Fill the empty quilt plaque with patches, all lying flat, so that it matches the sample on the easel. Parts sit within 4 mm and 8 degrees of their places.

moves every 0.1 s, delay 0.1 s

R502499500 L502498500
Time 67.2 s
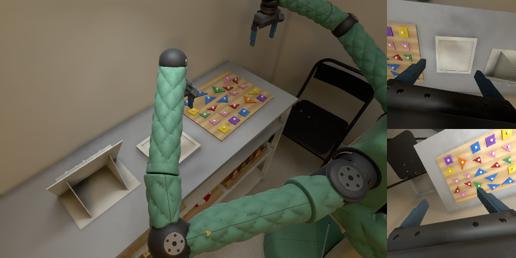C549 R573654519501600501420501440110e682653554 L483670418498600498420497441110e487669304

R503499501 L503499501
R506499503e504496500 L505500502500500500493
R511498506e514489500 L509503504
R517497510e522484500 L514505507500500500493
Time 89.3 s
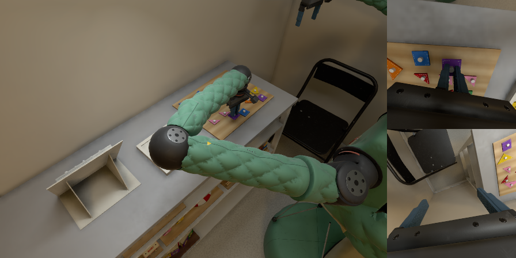C549 R634653564501600500420501440110e753639546 L543715462498600498420497440011e485636352

L473495488
L467499485
L461499482e498515472
L457499481e499515470
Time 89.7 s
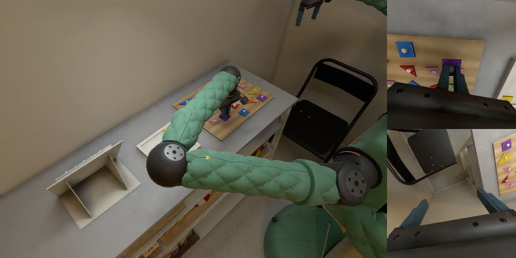C549 R634653564501600500420501440110e753640546 L531713457498600498420497440011e485640341

L455498480e500516470
L453499479e500517471
L452499478500501501500e501517472
L453499479e501516476
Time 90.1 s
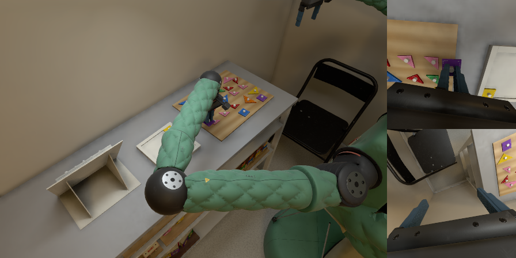C549 R634653563501600500420501440110e752640546 L512713449499600498420498441011e485647326

L452499479e502516478
L453498479e502514480
L454498479e502513483
L453498479e502511486
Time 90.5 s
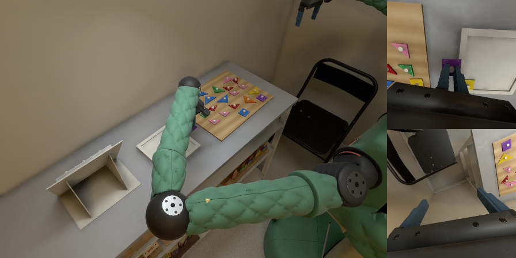C549 R634653563502600500420502440110e753640546 L492713440498600498419497441011e486654314

L452499479e503510488
L454499480
L454497480
L456497481
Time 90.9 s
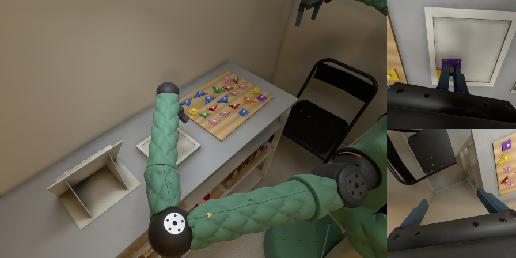C549 R634653563502600500420502440110e752640546 L472713431498600498419497441011e488659306

L460498482499501500500e500502498
L466498486e499499501
L472499489500500501500e499499502
L478503491
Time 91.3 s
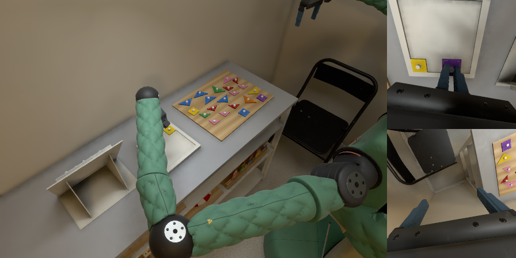C549 R634653563502600501420502440110e753639546 L455713425499600498419498442011e489662303

L483507492
L491510495
L496513497
L500511499
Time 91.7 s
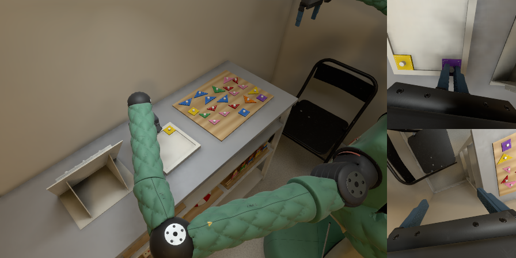C549 R634653563502600501420502440110e753639546 L449717422498600498419497442011e489663301

L501507500
hold
L502500500
hold
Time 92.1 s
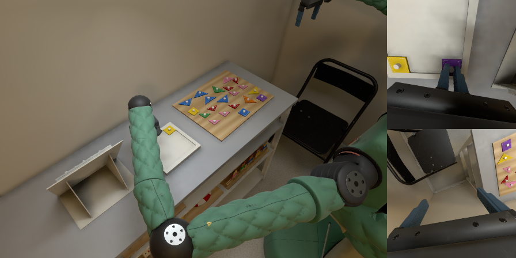C549 R634653563502600501420502440110e753640546 L449720422498600498419497442011e489664301

hold
L501498500
hold
hold
L502497501
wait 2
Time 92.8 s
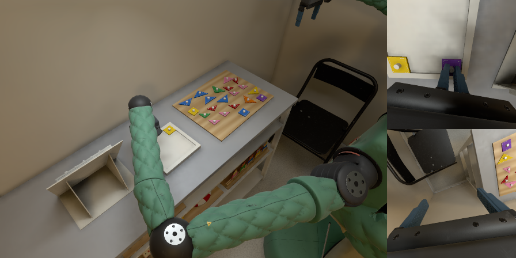C549 R634653563502600501420502440110e753639546 L449721422498600498419497442011e489664301

hold
L500499498
L499501497
L499502498
L501502499
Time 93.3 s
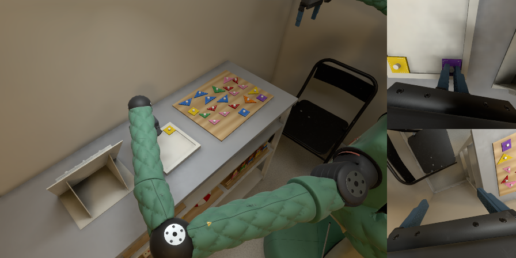C549 R634653563502600501420502440110e753639546 L449721422498600498419497442011e489665301

L501502500
L501501500
hold
L502498499
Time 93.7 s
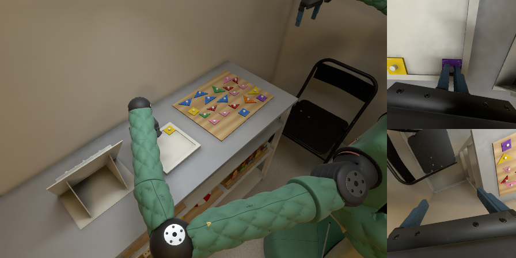C549 R634653563502600501420502440110e753639546 L448723422498600498419497442011e489665301

hold
hold
L500498500
hold
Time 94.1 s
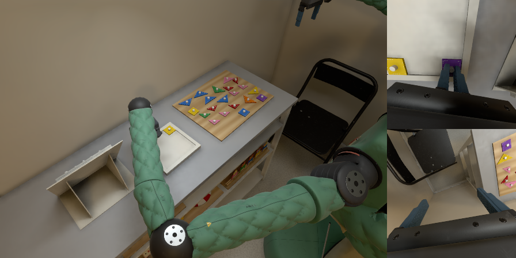C549 R634653563502600501420502440110e753639546 L448723422498600498419497442011e489665301

L500498500500501500500
L500498499
L500498499
hold
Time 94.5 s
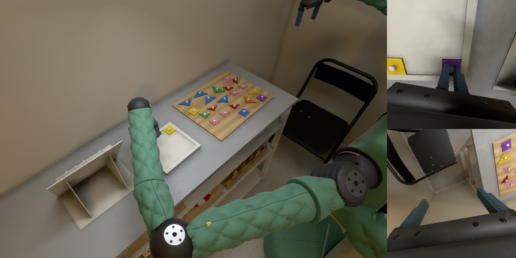C549 R634653563502600501420502440110e753639546 L448723422498600498418497443011e489665301

hold
L501498500500500500508
hold
hold
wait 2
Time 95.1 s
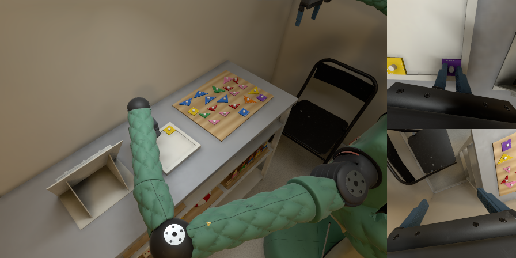C549 R634653563502600501420502440110e753639546 L448723422498600498418497442019e489665301

hold
L501493499
L501488500
L503482501500500501500
L506478505e498489509
L511479511e497486513
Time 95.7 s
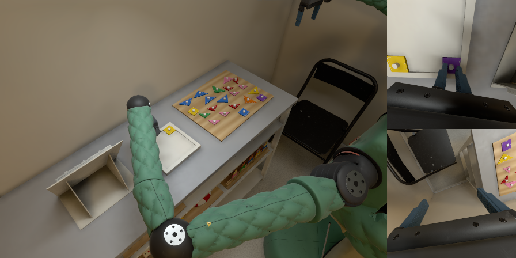C549 R634653563502600501420502440110e753639546 L448719422498600498418497442019e489665301

L516484517500499500504e495486518
L523492524e494486523
L528496531e493484529
L533497536e492483534
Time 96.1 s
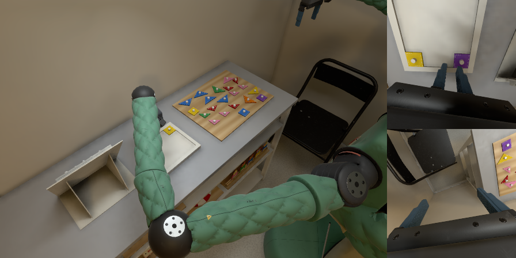C549 R634653563502600501420502440110e753640546 L454713428497600498419497442023e488660306

L535497539e492482537
L536498539e492482539
L537499539500499500500e493483541
L536498538e495484542
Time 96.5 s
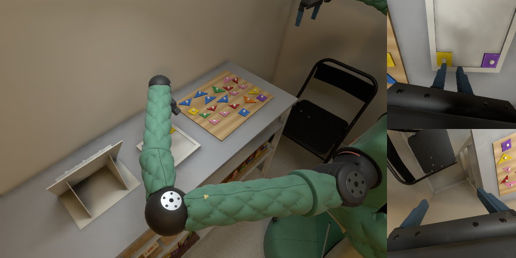C549 R634653563502600501420502440110e753639546 L467713444497600497419496442023e485653318

L536499538e496485543
L535498539e497485545
L535497539e498485546
L533499536e499488544
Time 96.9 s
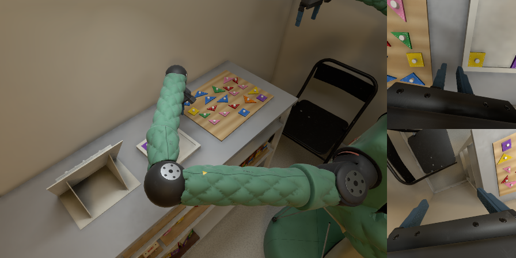C549 R634653563502600500420502440110e752640546 L482713460497600497419496441023e484646334

L529500532501499500500e500490541
L524504526
L518508519
L511513511
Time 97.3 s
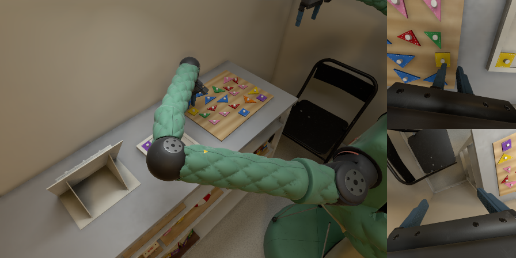C549 R634653564501600500420501440110e753639546 L494714474497600498420496440023e484641348

L506514505
L503512501
L501509499500500500500
L500509498
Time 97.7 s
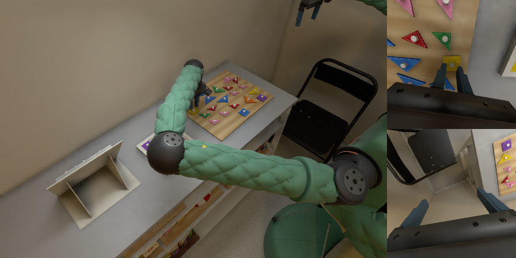C549 R634653564502600500420501440110e753640546 L497720478497600498420497440023e483643353

L500510499e499503508
L501508499
L501504500
L500502499
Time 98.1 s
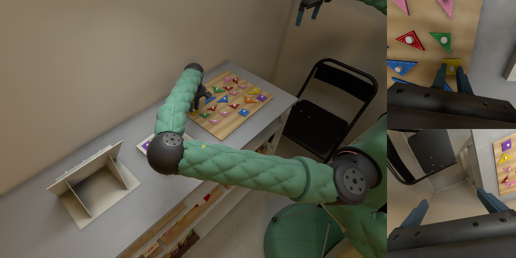C549 R634653563501600500420501440110e753639546 L497724478497600498420496440023e483644353

hold
hold
L501498499500500500496
hold
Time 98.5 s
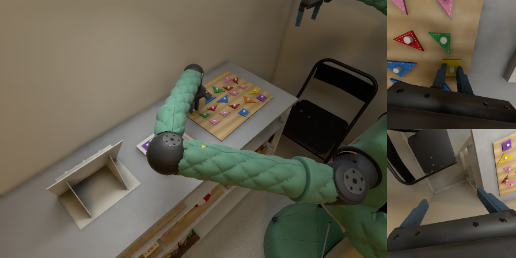C549 R634653563501600500420501440110e753639546 L497725477497600498420496440023e483644353

L501498499500500500496
hold
L500499499500500500496
hold
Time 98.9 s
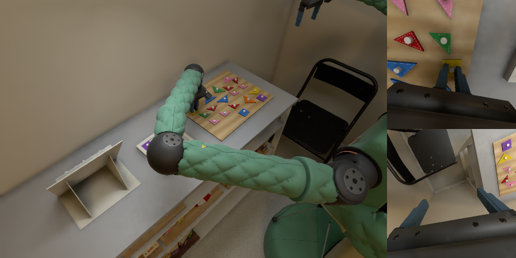C549 R634653563501600500420501440110e753639546 L497725477497600498420496440016e483644353

L500499499500500500497
hold
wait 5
L500499498
hold
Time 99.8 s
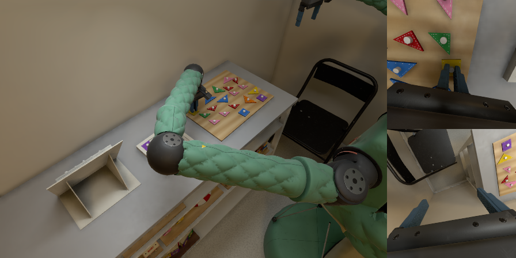C549 R634653563501600500420501440110e753639546 L497725477497600497420496440011e483644353

hold
hold
L501493500
L501487499
L500478497
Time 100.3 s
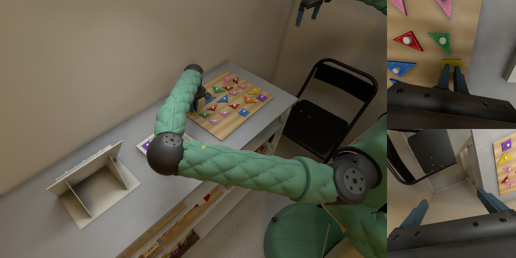C549 R634653563501600500420501440110e753639546 L497724477497600497420496440011e483644353

L498474494
L496477488e502495492
L494482480e501498485
L491489471500501500500e500504476
